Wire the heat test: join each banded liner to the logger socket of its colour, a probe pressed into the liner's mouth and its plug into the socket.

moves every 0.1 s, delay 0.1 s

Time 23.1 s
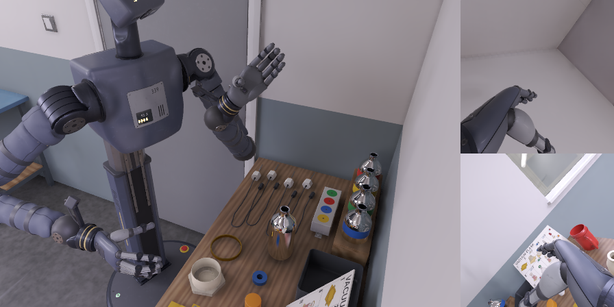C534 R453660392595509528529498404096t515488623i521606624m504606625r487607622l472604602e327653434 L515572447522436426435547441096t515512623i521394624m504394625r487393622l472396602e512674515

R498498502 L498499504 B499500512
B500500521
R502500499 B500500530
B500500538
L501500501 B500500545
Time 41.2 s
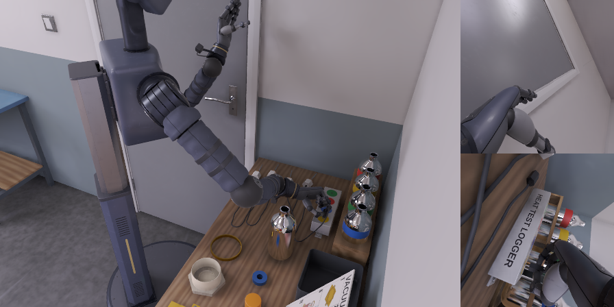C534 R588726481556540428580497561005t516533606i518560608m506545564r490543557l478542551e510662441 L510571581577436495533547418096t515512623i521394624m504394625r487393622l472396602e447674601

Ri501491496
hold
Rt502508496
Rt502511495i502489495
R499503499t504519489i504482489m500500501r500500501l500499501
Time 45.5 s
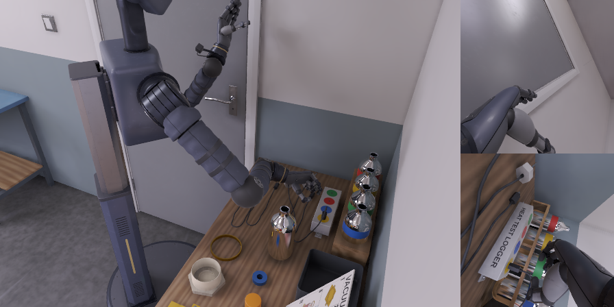C534 R578715491556540428580498561021t517522606i517572608m506543574r490540565l479539559e511662441 L511571580577436495533547418096t515512623i521394624m504394625r487393622l472396602e447674601

Rt500498504i500503506m500500504r500500501
Rt501489513i500514514m499502520r500498512l500499504
Rt500477517i501526516m498522542r498512541l500501526
Rt500471512i504527509m498555544r495544554l497524546
Rt500478504i505517502m499553528r496567539l492559539
Rt498489499m500539507r500549514l493558517
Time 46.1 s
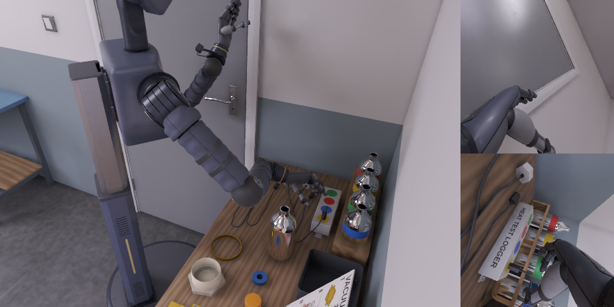C534 R578715491556540428580498561081t517495625i519603625m504579624r487565618l478550600e511662441 L511571580577436495533547418096t515512623i521394624m504394625r487393622l472396602e447674601

Rt498496499m500517500r501525499l497535498
Rr501509498l500513495
Rl500508496
Rt500508502i500496501m500496500r500496500l500497501
R499498503503502502500t500511501i500488500m500489499r500487500l500491504
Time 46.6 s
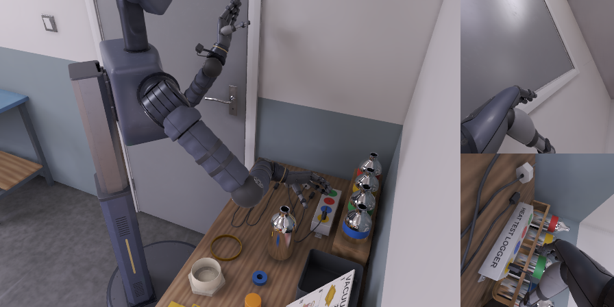C534 R578715491556540428580498561096t515488623i521604625m504606626r487606621l472602604e511662441 L511571580577436495533547418096t515512623i521394624m504394625r487393622l472396602e447674601

R498496506506504504500t500514501i500490500m500489500l500493504
R497495510510506505500t500510500i500492499m500488500r500488500l500494503e503499505
R496494512512508506500t500510499i500491499m500488500r500488500l500490502
R496493513513509508500t500511500i500489500m500488500r500489500l500490501
R495494513514509508500t500505500i500497500m500499500r500496500l500497500
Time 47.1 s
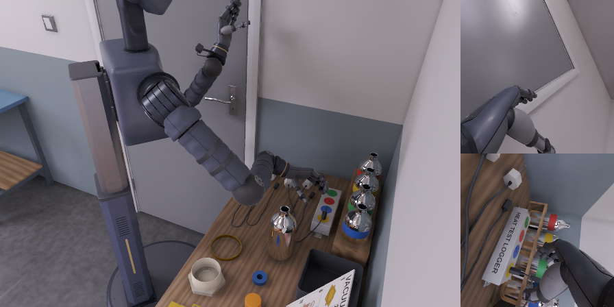C534 R576713496545556430586496551065t515507624i521586625m504587625r487585622l472586609e512662444 L511571580577436495533547418096t515512623i521394624m504394625r487393622l472396602e447674601

R495494513514509508500t501522497i500489499m500494499r500497500l500498500
R496495512514510508500t500502500i500498500m500499500
R496495512514510508500t501520497i500487499m500491499
R496495512514509508500t499492501i500502500m500498500
R496496512514509508500i500503500
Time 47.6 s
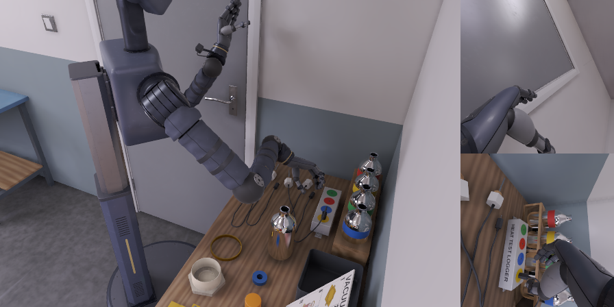C534 R573711503523578442594498534037t516525623i521574625m504579625r487581622l472583609e512663447 L511571581577436495533547418096t515512623i521394624m504394625r487393622l472396602e447674601

R496497511514509508500e501500505
R496497510514509508500
R497497511514509508500
R496499511514510509500
R496500510514510508500
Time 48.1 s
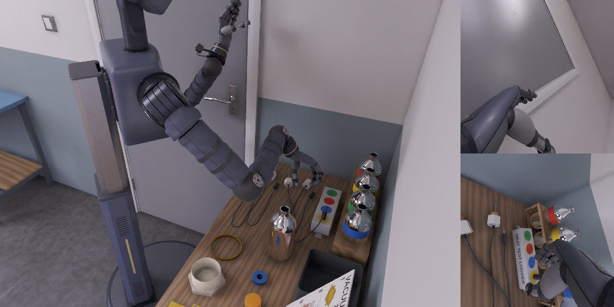C534 R570710510502593463598505518051t515514624i521580625m504580625r487581622l472583609e511664450 L511571580577436495533547418096t515512623i521394624m504394625r487393622l472396602e447674601

R496500511514509508500
R495501513514509508500
R492503518514509508500
R490506523514509508500
R489509526514509508500
